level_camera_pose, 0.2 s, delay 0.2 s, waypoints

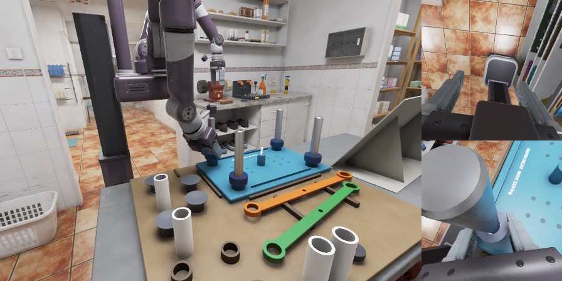R -4 262 639, 35 78 52, 83 0 -55, 51. L 37 55 1195, 0 100 0, 43 0 -90, 94. Base. Camera 1192, -1 32 95, 100 2 0
R499565410535578552583500445051 L509514549500600500543500410094 B500500500

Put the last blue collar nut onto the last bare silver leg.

R499565410534578552584500446056 B500500501
